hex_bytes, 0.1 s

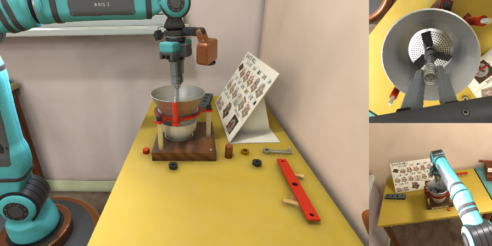R -27 218 779, 0 100 -1, 53 0 85, 20. Base. Camera 455, -1 43 90, 100 2 0

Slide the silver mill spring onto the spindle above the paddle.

801800863800800800FEF800800800
